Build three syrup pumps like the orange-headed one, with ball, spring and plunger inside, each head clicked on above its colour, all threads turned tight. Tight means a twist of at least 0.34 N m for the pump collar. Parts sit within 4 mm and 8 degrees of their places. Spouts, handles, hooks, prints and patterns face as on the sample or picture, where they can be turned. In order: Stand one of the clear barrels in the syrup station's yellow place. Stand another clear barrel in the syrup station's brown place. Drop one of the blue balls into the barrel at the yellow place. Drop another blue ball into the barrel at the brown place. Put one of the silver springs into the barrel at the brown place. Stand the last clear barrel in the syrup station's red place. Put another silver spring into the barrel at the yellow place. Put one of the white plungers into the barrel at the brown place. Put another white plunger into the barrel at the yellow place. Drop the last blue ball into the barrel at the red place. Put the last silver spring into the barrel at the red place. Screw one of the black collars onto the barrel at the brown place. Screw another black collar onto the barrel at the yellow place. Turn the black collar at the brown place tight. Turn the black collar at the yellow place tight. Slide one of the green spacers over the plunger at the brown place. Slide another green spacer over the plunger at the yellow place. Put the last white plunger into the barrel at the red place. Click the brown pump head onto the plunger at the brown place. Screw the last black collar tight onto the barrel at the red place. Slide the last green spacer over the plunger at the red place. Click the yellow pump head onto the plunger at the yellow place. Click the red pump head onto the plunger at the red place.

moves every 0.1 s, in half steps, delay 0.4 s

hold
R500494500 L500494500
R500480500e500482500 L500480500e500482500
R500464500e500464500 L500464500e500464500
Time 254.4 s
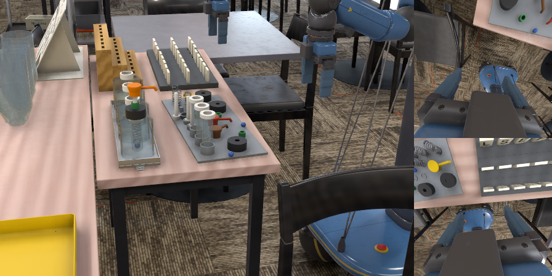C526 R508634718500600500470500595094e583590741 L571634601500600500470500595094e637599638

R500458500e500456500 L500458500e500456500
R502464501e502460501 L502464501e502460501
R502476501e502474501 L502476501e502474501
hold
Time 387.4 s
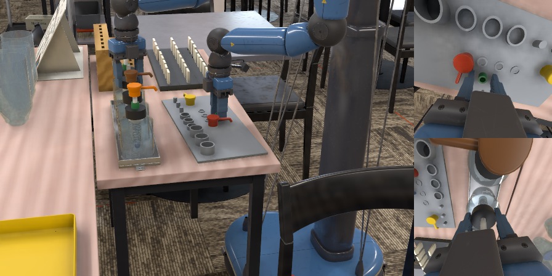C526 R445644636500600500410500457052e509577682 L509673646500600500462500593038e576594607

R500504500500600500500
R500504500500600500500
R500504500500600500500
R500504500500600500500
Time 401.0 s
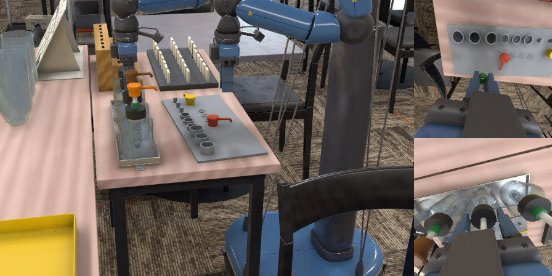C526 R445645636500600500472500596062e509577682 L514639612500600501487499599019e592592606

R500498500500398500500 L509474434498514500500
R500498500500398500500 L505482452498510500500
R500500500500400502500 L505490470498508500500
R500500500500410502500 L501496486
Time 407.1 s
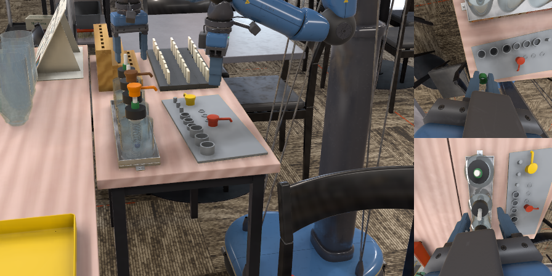C526 R447626642500600500593500538063e512580686 L503626594495600498510502599019e580594609

R559562563502470500500 L416494562501500496500
R565564556500470500500 L416494560501500496500
R571564549500470500500 L414496560501500496500
R575564540500472500500 L414498560
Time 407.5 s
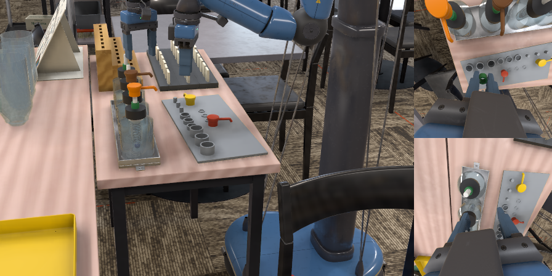C526 R453630655500600499584500554063e520587695 L484625607496600499510501599019e562593608

R577564530500472500500 L416498559500500498500
R573556523500474500500 L426498553
R562546517500478500500 L439500543
R545534509500484500500 L456500531
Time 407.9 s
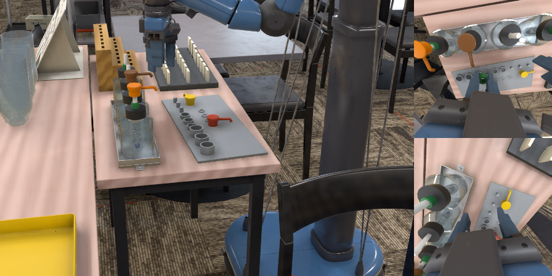C526 R467644668500600500569500572063e537593706 L465624621500600500510500599019e541588612

R528520502500486500500 L473500518
R514508501500466500500 L488500507
R504502499500440500500
R500500498500422500500
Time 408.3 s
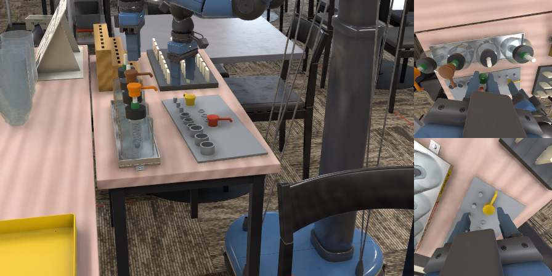C526 R483657673500600500553500585063e552594714 L448624633501600499510501599019e525579618

R500500500500412500500 L500500498
R500500500500408500500
R500498500500408500500
R500498500502406500500
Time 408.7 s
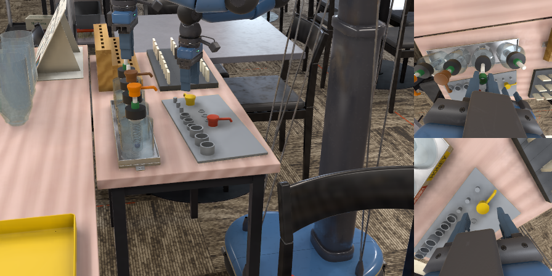C526 R487660674500600500528500596063e555594716 L445624636501600500510500599019e522577619

R500500500502406500500
R500500500500408500500
R500498500500410500500
R500500500500420500500
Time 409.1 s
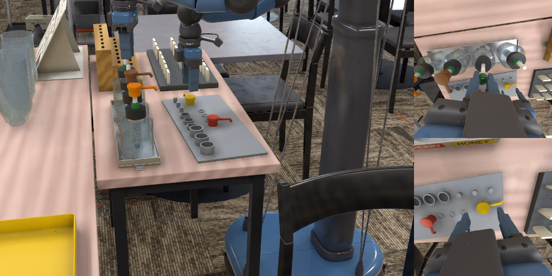C526 R487660674500600500460500592063e555594716 L445624635501600500510500599019e522577619

R500500500500436500500
R500500500500464500500
R500498500500488500500
hold
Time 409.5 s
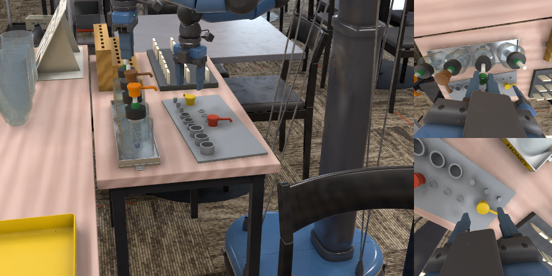C526 R487660674500600500410500543063e555594716 L445624635501600500510500599019e522577619

hold
R500508500500500500491 L500506500
R500516500 L500512500
R500520500 L500518500
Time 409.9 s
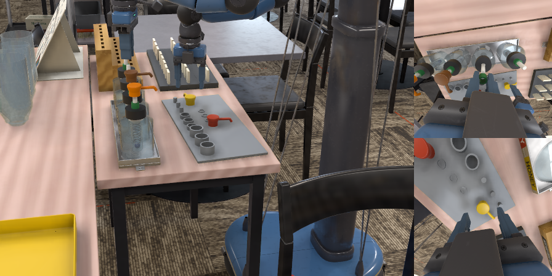C526 R487660674500600500401500513063e555594716 L445624635501600500510500599019e522577619

R500522500 L500520500
R500528500 L500520500
R502534500 L500518500
R502532500 L500524500
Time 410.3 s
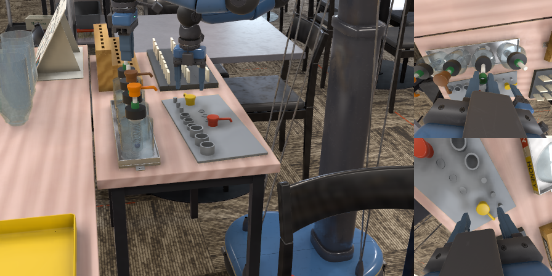C526 R487662674500600500401500513063e554594715 L445625635501600500510500599019e522577619

R500524500 L502534500
R500516500 L500536500
R502512500 L500534500
L500526500
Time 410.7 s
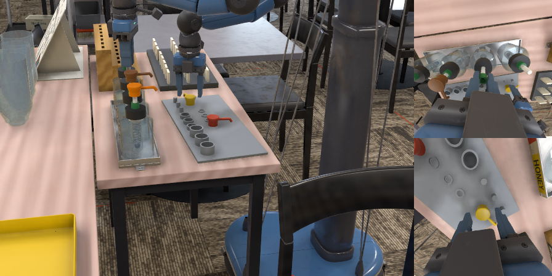C526 R487668674500600500401500513054e554594715 L445630635501600500510500599019e522577619

L502516500
R500500500 L500506500
hold
hold
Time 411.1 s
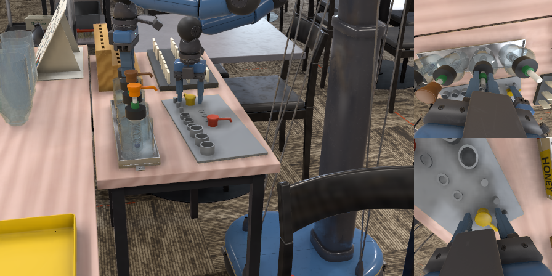C526 R487672674500600500401500513054e553594715 L445638635501600500510500599019e522577619

R500498500500500500470 L500500500500500500535
hold
hold
hold
hold
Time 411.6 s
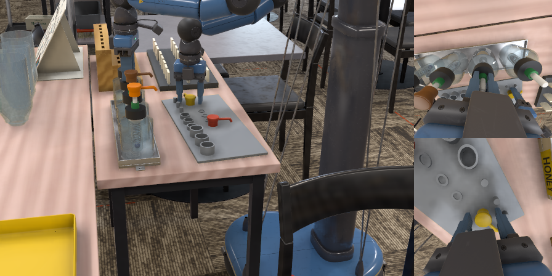C526 R487673674500600500401500513054e553594714 L445640635501600500510500599019e522577619

hold
L500498500
L500496500
L500492500
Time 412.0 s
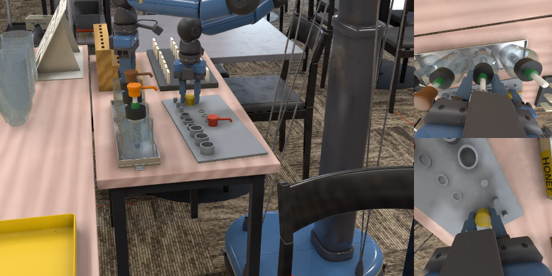C526 R487672674500600500401500513034e553594714 L445640635501600500510500599051e522577619

L504486501
L508482500
L516486500
L531496499
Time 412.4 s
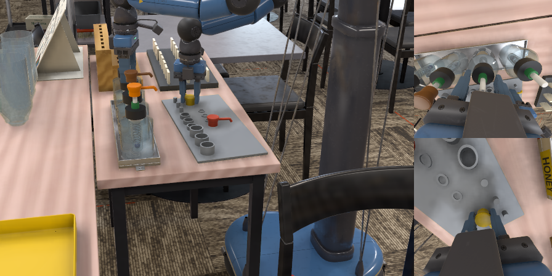C526 R487672674500600500401500513033e553594714 L445640635501600500510500599054e522577619

R500496500 L548506499
R500490500 L562514498500502500500
R500474500 L574524499
R499456498500502500500 L583534497
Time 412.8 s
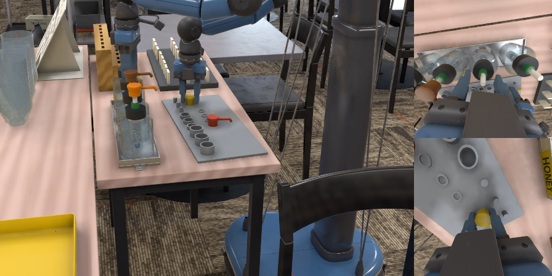C526 R487672674500600500401500513033e553594714 L446637635501600500510500599054e524579619

R493434496500504500500 L587538496500502500500
R484418496500506500500 L589538496
R467416492500512498500 L591540499
R448420486502518499500 L589540498
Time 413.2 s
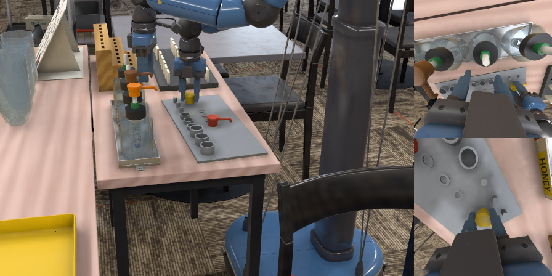C526 R486670674500600500401500513033e553594715 L459640635500600500511500599054e537586617

R431424480502524500500 L587540496500502500500
R423430478500528500500 L585540497
R421432479500528500500 L573534496
R419434479500528500500 L560526498
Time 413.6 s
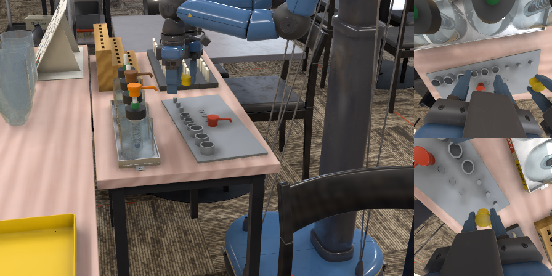C526 R483653673500600500402500519033e551594714 L480648634500600500512500599054e556592613

R415440478500530500500 L543518500
R415448478500530500500 L527512500500502498500
R421466479500528500500 L512506501
R429486479500526502500
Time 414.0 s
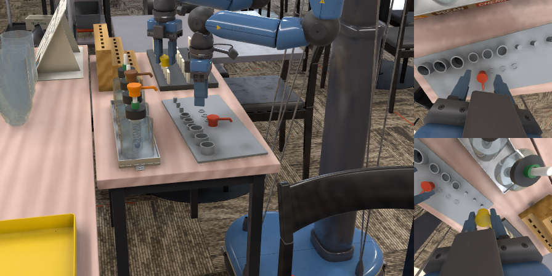C526 R466637668500600500408500538033e536592705 L498657634500600500513500599054e574594608

R446496485500520502500
R467500492500516502500
R486500497500534502500
R498500500500556500500
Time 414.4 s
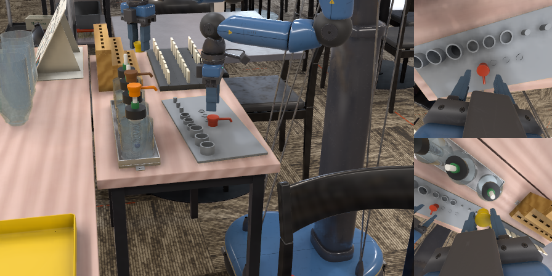C526 R448626663501600500419500558033e517586697 L505660634500600500514500599054e579594606

R500498500500574500500
R500498500500584500500
R500500500500586500500
R500500500500584500500
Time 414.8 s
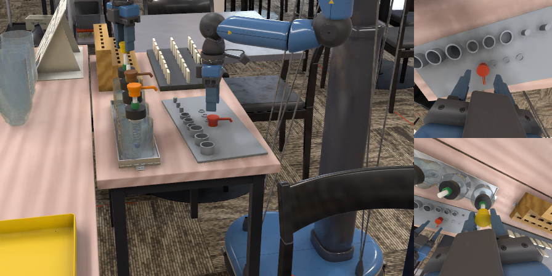C526 R439626661500600500432500573033e511582694 L505660634501600500514500599054e579594606

R500500500500576500500
R502498500500562500500
R502498500500534500500
R500500500500510500500
